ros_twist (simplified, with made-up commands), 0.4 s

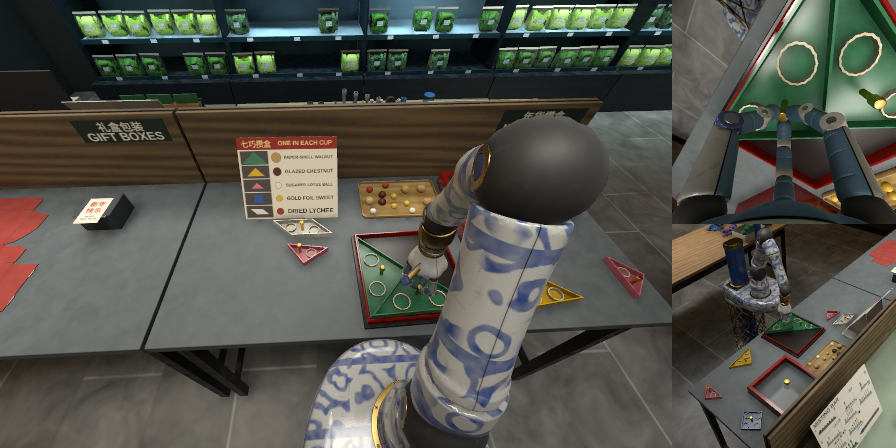R 367 -95 81, -8 -3 -100, 98 19 -9, 8, tips 0 -14 146, 9 5 145, -10 6 145. Base. Camera 18 147 750, 65 -3 -76, -5 -100 0

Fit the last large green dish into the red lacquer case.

twist: {linear: {x: 0.000, y: -0.001, z: -0.022}, angular: {x: 0.00, y: 0.00, z: 0.00}}
gripper: {position: 0.000}
thumb: {thumb_x: 0.000, thumb_y: 0.000, thumb_z: 0.000}
index: {index_x: 0.000, index_y: 0.000, index_z: 0.000}
middle: {middle_x: 0.000, middle_y: 0.000, middle_z: 0.000}
cmd_vel: {linear: {x: 0.000, y: 0.000}, angular: {z: 0.000}}
